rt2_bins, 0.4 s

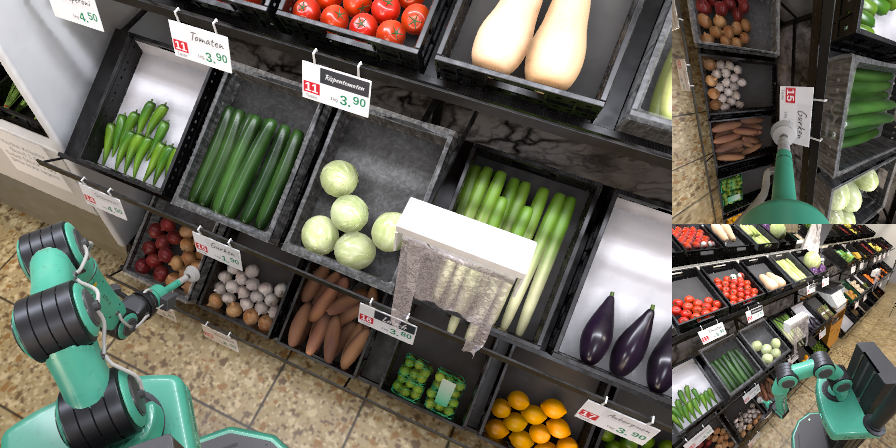R 509 -126 789, 59 -58 -56, 47 -32 82, 40. Camera -293 -276 2028, 55 -17 -82, -32 -95 -2

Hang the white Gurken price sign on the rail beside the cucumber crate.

0 123 133 132 137 137 127 0
